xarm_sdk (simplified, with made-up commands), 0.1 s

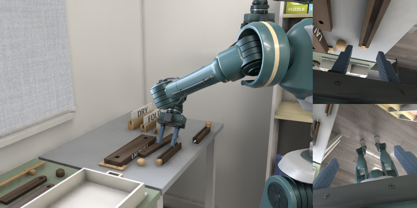R 416 2 457, 0 0 -100, 0 -100 0, 110. L 415 385 75, -43 38 -82, -66 -75 0, 48. Base. Camera -721 673 560, 94 -21 -26, -22 -98 -2
right.set_servo_cartesian([416.4, 2.2, 456.9, -180.0, 0.0, 0.0])
right.set_gripper_position(850)
left.set_servo_cartesian([415.0, 385.5, 74.9, 179.9, 34.9, -41.1])
left.set_gripper_position(374)
base.move(0.0, 0.0, 0.0)

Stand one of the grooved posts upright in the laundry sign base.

right.set_servo_cartesian([416.5, 2.1, 456.8, -180.0, 0.0, 0.0])
left.set_servo_cartesian([406.6, 393.6, 79.8, 180.5, 42.9, -40.8])
base.move(-0.1, 0.2, 0.0)
